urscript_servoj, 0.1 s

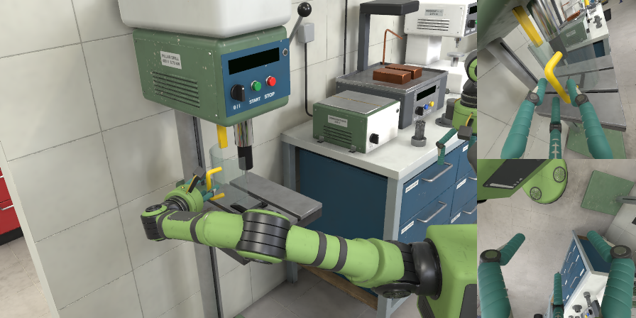R joints 156 13 -100 85 -26 102 -107, 287 0 251, 0 0 -100, 0 100 0, 102. L joints 32 128 -70 72 -143 -73 75, 347 627 180, 93 -33 -14, -34 -94 -1, 38. Torso joints 618. Camera -647 438 727, 90 9 -43, 6 -100 -7
servoj([2.7222, 0.2228, -1.7494, 1.4851, -0.4611, 1.7728, -1.8639]) # right
rq_move(0) # right
servoj([0.5501, 2.2262, -1.2148, 1.2619, -2.4891, -1.2733, 1.3149]) # left
rq_move(160) # left
set_torso([0.618])

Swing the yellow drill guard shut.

servoj([0.5462, 2.2243, -1.2086, 1.2684, -2.4874, -1.2644, 1.3126]) # left
